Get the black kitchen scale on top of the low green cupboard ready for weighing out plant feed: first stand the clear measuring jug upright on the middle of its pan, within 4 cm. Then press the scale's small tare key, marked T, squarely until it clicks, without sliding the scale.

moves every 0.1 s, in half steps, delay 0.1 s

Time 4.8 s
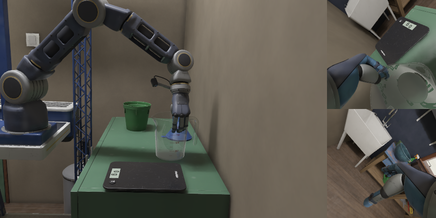C512 R375525370500600500505500400081t513490603i518589604m503590605r489590602e322450455 L512563454496597525487474596000t513467604i518458605m502458604r490463602e442474466

L498458502
L498448502
L498452502
L500466502
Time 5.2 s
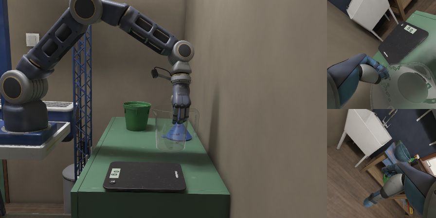C512 R375525370500600500505500400081t513490603i518589604m503590605r489590602e322450455 L512555454496597525487474596000t513467604i518458605m502458604r490463601e440472466

L498484502
hold
L498496502
hold
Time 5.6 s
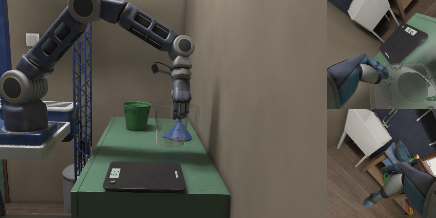C512 R375525370500600500505500400081t513490603i518589604m503590605r489590602e322450455 L512552454496597525487474596000t513467604i518458605m502458604r490463601e438471466

hold
L498498494500496500500
L498498484500490500500
L496498466502482500500
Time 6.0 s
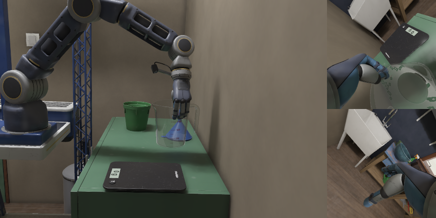C512 R375525370500600500505500400081t513490603i518589604m503590605r489590602e322450455 L512552453496597525485474595000t513467604i518458605m502458604r490463601e438471466

L494498450502474500500
L492498430500466500500
L492498418500458498500
L490498408500454498500
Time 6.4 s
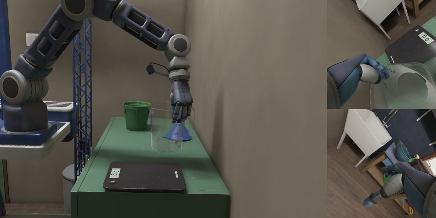C512 R375525370500600500505500400081t513490603i518589604m503590605r489590602e322450455 L511552440490597524465474590000t513467604i518458605m502458604r490463601e435469460

L490498408500452500500
L492498416500456500500
L494498426500462500500
L494502446500470500500
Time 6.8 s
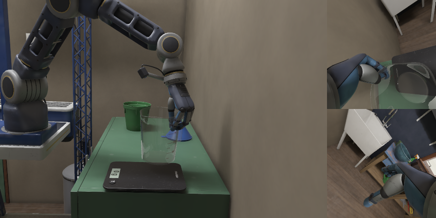C512 R375525370500600500505500400081t513490603i518589604m503590605r489590602e322450455 L509553421483597520438474574000t513467604i518458605m502458604r490463601e430469449

L494510464500480500500
L496518480500490500500t505465479i496525486r500501499
L498522492500496500500
L498522500e504510488
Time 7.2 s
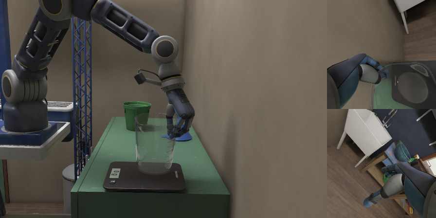C512 R375525370500600500505500400081t513490603i518589604m503590605r489590602e322450455 L508556414481597517429474565000t513467604i518458605m502458604r490463601e428471442

L500518504
L500510502
hold
hold
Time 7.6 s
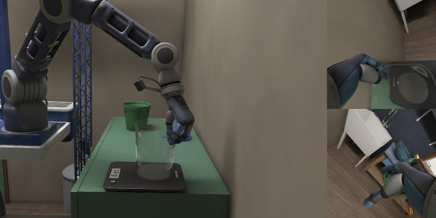C512 R375525370500600500505500400081t513490603i518589604m503590605r489590602e322450455 L508559414481597517428474565000t513467604i518459605m502458604r489462601e429473441

hold
L498500502t502480492i498513494m501504498r500501500
Lt500499500i500499500m500501500r500501500
Lt500502500i500498501m500498500r500498500
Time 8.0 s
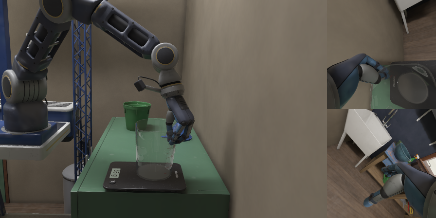C512 R375525370500600500505500400081t513490603i518589604m503590605r489590602e322450455 L508560414481597517428474565000t512468604i518458605m503458604r489462602e429473441

L498496502t500504500i500496501m499496500r500497500
L498484502t500509499i500487500m500492499r500485500
L498470502t501522499i500478500m500475500r499474501
L498454502t500528499i500471499m500474501r498467501
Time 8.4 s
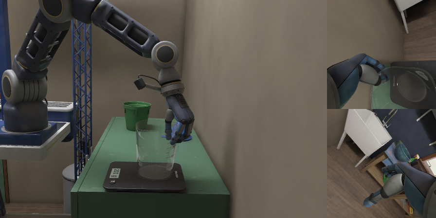C512 R375525370500600500505500400081t513490603i518589604m503590605r489590602e322450455 L508559414481597517429474565006t512472605i518454606m502454604r489458602e429472441

L496442500500498498500t500520500i500477499m501480501r501476500
L482442498496496494500t500510500m501487500r501486499
L460452496492494490500t500502500
L432474494488490482500
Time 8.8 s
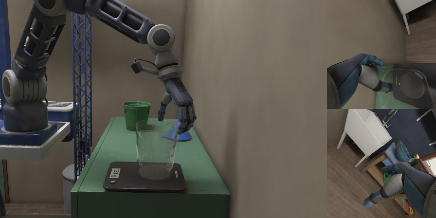C512 R375525370500600500505500400081t513490603i518589604m503590605r489590602e322450455 L507548413482597516427476564057t513497604i518425605m503429605r489427602e424468442

L408492490482484476500r500499500
L392500486480482474500
L390502488480482472500
L400504488482484474500
